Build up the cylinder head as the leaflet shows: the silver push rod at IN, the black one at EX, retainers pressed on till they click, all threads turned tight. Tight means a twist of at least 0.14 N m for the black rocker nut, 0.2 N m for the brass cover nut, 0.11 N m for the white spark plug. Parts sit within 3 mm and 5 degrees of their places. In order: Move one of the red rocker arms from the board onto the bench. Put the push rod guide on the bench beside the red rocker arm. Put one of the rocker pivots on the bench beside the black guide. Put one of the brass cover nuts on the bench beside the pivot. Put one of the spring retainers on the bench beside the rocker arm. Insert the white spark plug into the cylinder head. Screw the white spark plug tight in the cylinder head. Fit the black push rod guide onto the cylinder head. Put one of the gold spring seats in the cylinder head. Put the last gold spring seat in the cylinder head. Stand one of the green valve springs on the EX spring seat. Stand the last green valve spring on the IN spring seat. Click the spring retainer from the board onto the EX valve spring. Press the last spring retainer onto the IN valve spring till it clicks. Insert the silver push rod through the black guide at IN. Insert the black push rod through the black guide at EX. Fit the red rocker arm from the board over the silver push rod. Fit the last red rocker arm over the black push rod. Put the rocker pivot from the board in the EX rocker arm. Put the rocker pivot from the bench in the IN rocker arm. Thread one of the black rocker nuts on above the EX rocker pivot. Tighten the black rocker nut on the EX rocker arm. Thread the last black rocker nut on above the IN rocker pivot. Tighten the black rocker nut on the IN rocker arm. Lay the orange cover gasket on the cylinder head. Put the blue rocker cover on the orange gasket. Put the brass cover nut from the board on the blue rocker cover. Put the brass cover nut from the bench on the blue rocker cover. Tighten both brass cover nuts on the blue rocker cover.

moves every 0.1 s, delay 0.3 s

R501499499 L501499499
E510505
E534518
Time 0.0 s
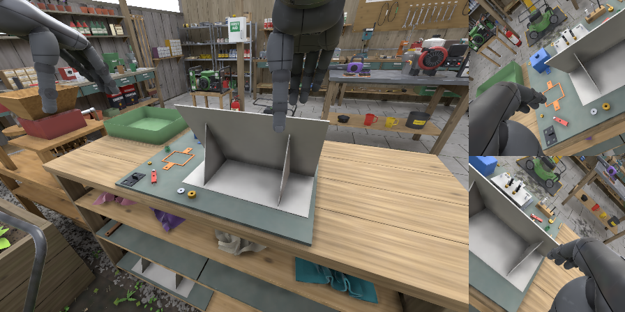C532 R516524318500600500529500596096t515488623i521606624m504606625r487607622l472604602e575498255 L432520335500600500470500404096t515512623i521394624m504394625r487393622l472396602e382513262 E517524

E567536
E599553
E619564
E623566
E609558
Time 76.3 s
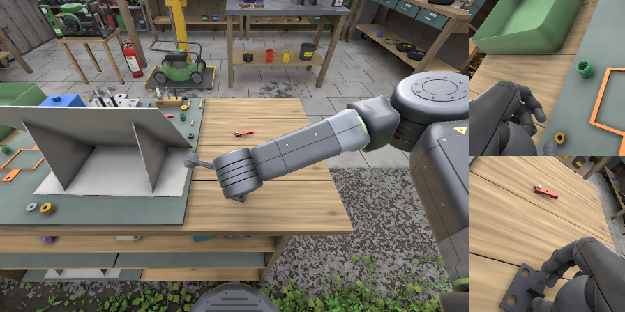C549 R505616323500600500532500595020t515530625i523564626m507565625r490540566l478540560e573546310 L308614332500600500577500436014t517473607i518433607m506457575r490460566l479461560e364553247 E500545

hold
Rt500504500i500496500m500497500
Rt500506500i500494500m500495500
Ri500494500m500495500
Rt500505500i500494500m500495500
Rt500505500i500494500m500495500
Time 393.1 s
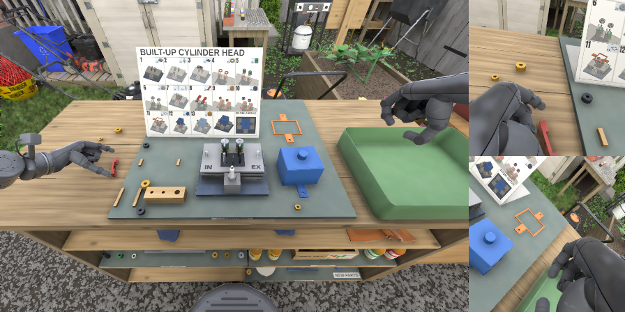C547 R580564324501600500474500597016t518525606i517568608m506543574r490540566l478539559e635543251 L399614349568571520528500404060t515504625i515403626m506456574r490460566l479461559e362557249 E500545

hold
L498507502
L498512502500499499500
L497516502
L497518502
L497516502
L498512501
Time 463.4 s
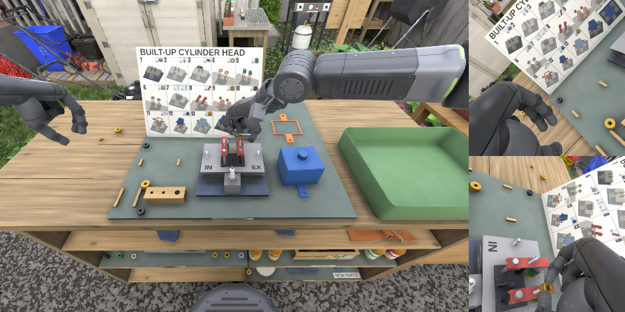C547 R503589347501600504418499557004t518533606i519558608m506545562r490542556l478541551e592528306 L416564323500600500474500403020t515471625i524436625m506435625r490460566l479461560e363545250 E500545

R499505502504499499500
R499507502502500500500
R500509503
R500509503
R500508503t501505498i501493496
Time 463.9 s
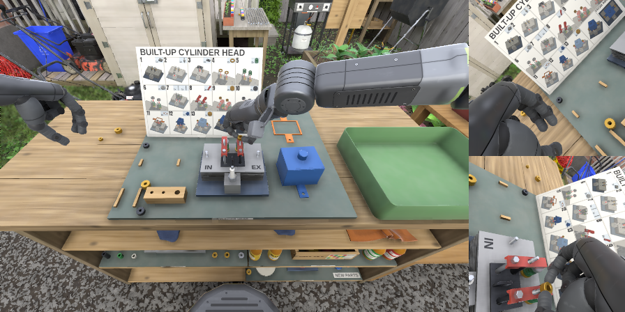C547 R503590347502599516417492556004t518533606i519558608m506545562r490542556l478541551e592526305 L416564323500600500474500403020t515471625i524436625m506435625r490460566l479461560e363545250 E500545

R500506503t500503499i500495497
Rt500502499i500496497m500500501
Ri500496498m500499502r500500501l500500501
hold
Rr500500501
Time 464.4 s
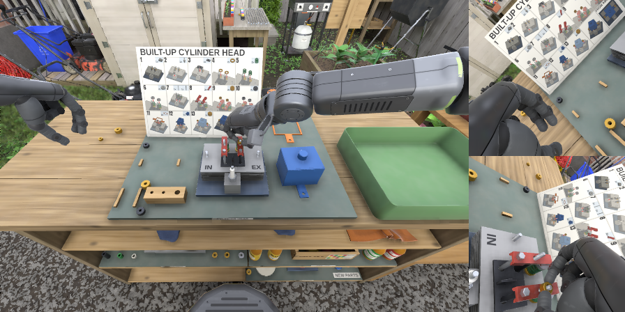C547 R503594348501599516418492556004t518533606i519558608m506545562r490542556l478541551e593528306 L416564323500600500474500403020t515471625i524436625m506435625r490460566l479461560e363545250 E500545

hold
R499502502
R499503502
R500504502
R500504503
hold
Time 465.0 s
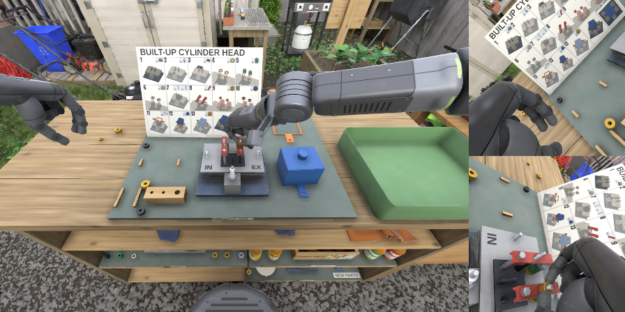C547 R503594347501599516418492556003t518533606i518559608m506544564r490542557l478541552e592528306 L416564323500600500474500403020t515471625i524436625m506435625r490460566l479461560e363545250 E500545

Rt500502499i501497498m500500501
Rt500501500i500499500
Rt500499500i500501500m500500499
Rt500498500i500501500m500500499
Rt500498500i500502500
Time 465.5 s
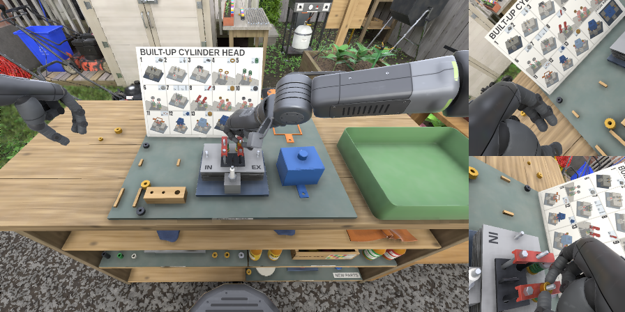C547 R503595348501599516418492556003t518533606i518559608m506544565r490542557l478541552e592528306 L416564323500600500474500403020t515471625i524436625m506435625r490460566l479461560e363545250 E500545

Rt500497500i500502500
Ri499503500
Rt500499500m500499504r500500502l501498502
Ri500502500m500500506r500500504l500499503
Rm500500506r500499504l500500504
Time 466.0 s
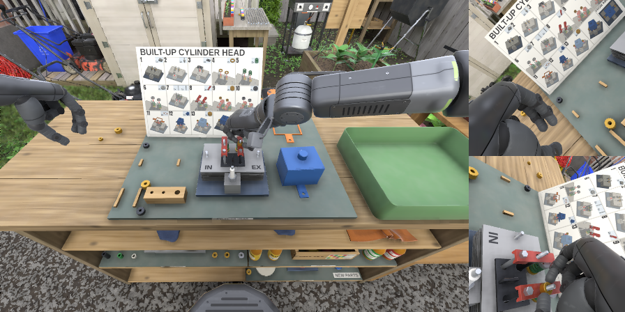C547 R503595348501599516418492556008t518530607i518562608m506544564r490542557l478541552e592528306 L416564323500600500474500403020t515471625i524436625m506435625r490460566l479461560e363545250 E500545

Rm500500506r500500504l500500503
Rr500500502l500500503
Rm500500503r500500502
Rr500500502 Li500499500
Rt499500500 Lt500504501i500494502m500504498
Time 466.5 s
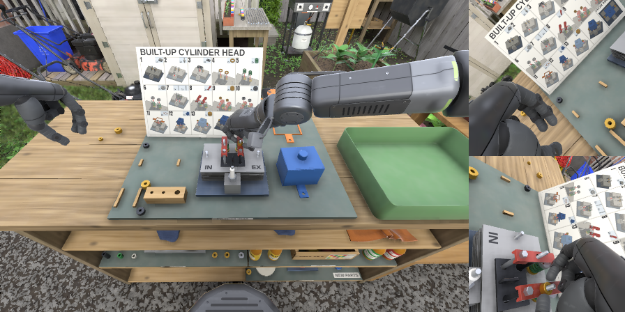C547 R503595348501599516418492556010t518529607i518564608m506544571r490542562l478540556e592528306 L416564323500600500474500403020t515471625i524436625m506435625r490460566l479461560e363545250 E500545

Rr500499501 Lt500516502i498480503m499515485
Rr500499501l501499501 Lt500531501i496468501m499521468
Lt500535497i493467496m500513460
Rr500499501 Lt500525496i494479495m501505467
Lt500513497i495491497m501500483
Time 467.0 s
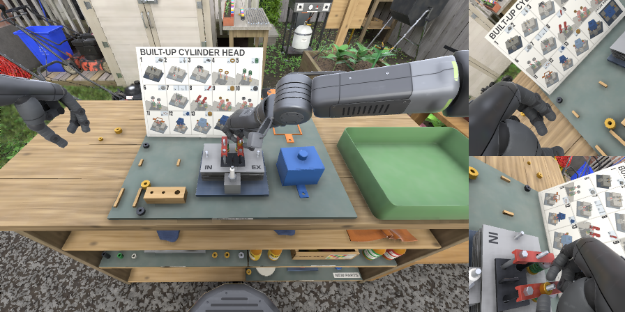C547 R503595348501599516418492556010t517529607i518564608m506544574r490541565l478540558e592528306 L416564323500600500474500403031t515481626i523422628m505447615r490460566l479461560e363545250 E500545

Lm501501493
hold
hold
R500498502 L498503505t500498501i500503501
R500493502 L495506508500499500500t500492501i500508501
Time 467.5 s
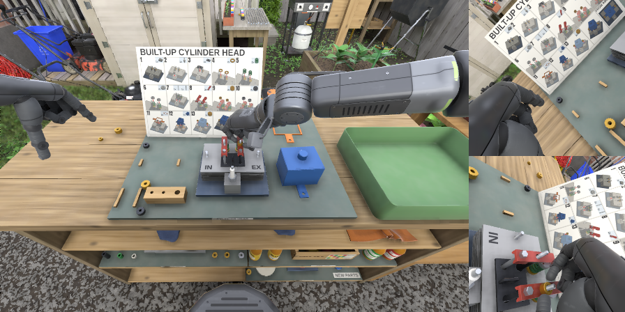C547 R503595348501599516418492556010t517529607i518564608m506544574r490540566l479539559e592528306 L416564323500600500474500403071t515512623i515395624m507457575r490460566l479461560e363545250 E500545

R500483503e505480488 L491510514500497500500t500489501i500512501
R502475502 L487514519499496500500t500487501i500512498
R510471499499503500500 L483518524499495500500i500512491
R522472496498506500500 L481520528500495500500t500495499i501513483
R537476491497510501500 L481521529501495500500t500499497i501511485
R548482487497512501500e544487456 L482521528500495500500t500495493i501510492
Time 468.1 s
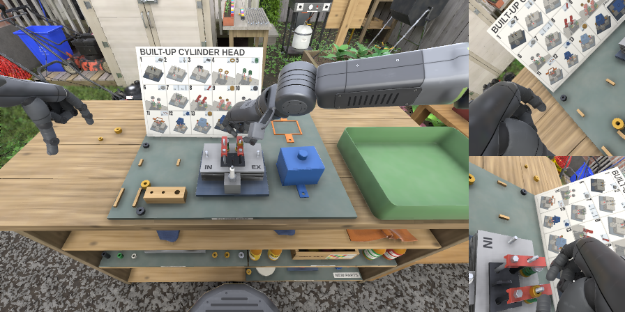C547 R504586347501599516418492556010t517529607i518564608m506544574r490540566l479539559e595523302 L412568329500600499478499402050t515499626i515410624m507457575r490460566l479461560e363545252 E500545

R554486485497514501500e546492450 L482521527500495500500t500490485i501510498
R556487485496515501500e546499447 L481521528501495500500t501489484i501505500
R557488485496515501500e545508445 L480522528500494500500t501490488i501505500
R556487485496515501500e542513443 L480521529500494500500t501490495
R557488485496515501500e538519442 L480522529500495500500t501490499e498501495
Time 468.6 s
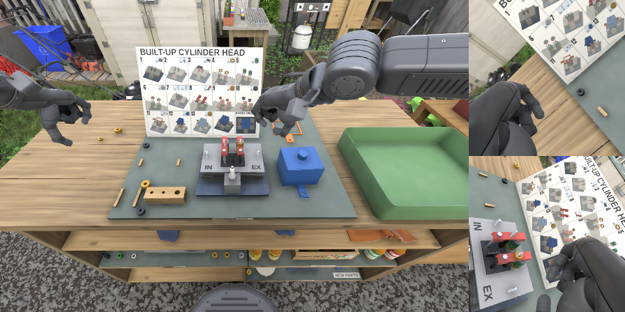C548 R527575340502599512432493573010t517529607i518564608m506544574r490540566l479539559e613521285 L402579343500600499488499401029t516488614i517429608m507457575r490460566l479461560e364545257 E500545

R557487485496515501500 L480522528501495500500t500499499i500502499m500500499
R556487484496515501500 L480521528501495500500t500503500i500501500
R555487485496515501500 L479523528500494500500t501498500
R550488487496513501500 L478522529500494500500t501497500i500499500
R542491490496511500500 L478522529500495500500t501496500
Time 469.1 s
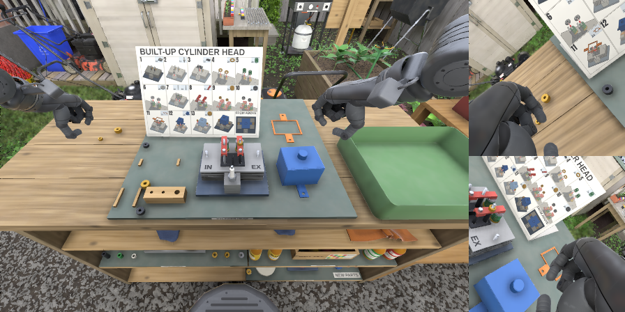C547 R554569332502600506452496588010t517529607i518564608m506544574r490540566l479539559e627529266 L393588356500600500497500400016t517476607i518433608m507457575r490460566l479461560e366543264 E500545

R529494493497508500500 L478523529500495500500t499499499i500502499
R516496497498505500500 L478523529500494500500t500496498i501506498m500500498r500500498l500500498
R506498500 L477522529500494500500t500499500i500501500m499500500r500501500l501500500
L477522530500495501500i499498501r500500501
L479523527500495501500l500500501e502502503
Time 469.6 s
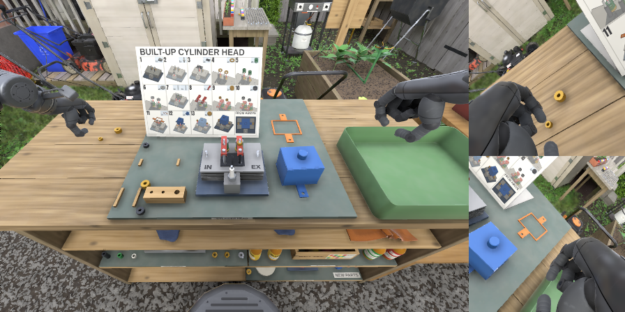C547 R579563324500600500473500596010t517529607i518564608m506544574r490540566l479539559e634542251 L381600371500600500507500400013t517474606i518434607m507457574r490460566l479461560e372545278 E500545

L481524524500495500500e501503502
L485523518i500499500e497503495
L489521512500498501500
L493515508
L495510506
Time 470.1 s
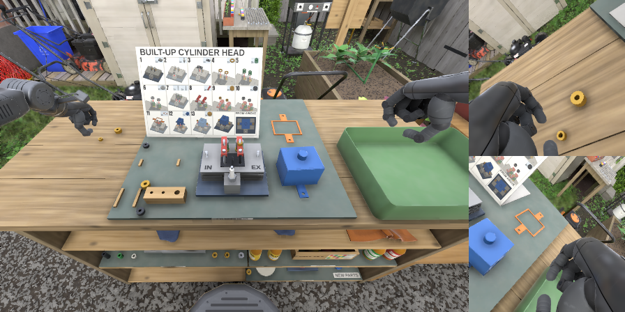C547 R581563323501600500474500597010t517529607i518564608m506544574r490540566l479539559e635542250 L373612383501600500517499401013t517473606i517433608m506457574r490460566l479461560e380551290 E500545

hold
L495503505
hold
hold
hold
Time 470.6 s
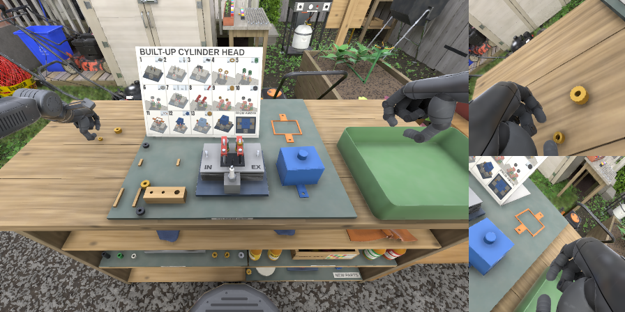C548 R581563323501600500474500597010t517529607i518564608m506544574r490540566l479539559e635542250 L371617385500600500518500402013t517473606i517433608m506457574r490460566l478461560e381553291 E500545

hold
R498500503 L496502504
R497499503 L495503503
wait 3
L496507505
L496512505
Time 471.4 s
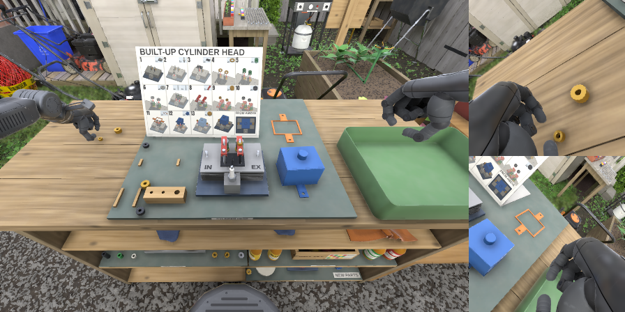C548 R580563323501600500474500597010t517529607i518564608m506544574r490540566l479539559e635541251 L371617384500600500518500402013t517473606i517433608m506457574r490460566l478461560e380553291 E500545

L496517506
L495519506
L495516505
L495511505
hold
